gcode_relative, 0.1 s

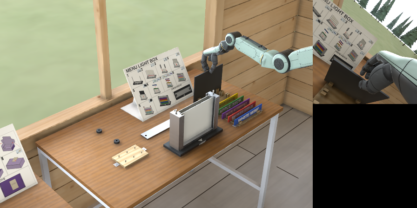R 249 -801 193, 2 -6 -100, 28 -96 7, 14, tips 19 40 149, 31 73 150, 8 73 150, -14 49 79. Base. Camera 1550 1085 1344, -39 -76 -52, -89 46 -1

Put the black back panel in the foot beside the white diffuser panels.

G91 G1 X0.3 Y-0.1 Z-0.5 A0.0 B0.0 C0.0 S5.8
M100 (thumb) 0.0 1.6 0.0
M100 (index) 0.0 -1.5 0.0
M100 (middle) 0.0 -1.4 0.0
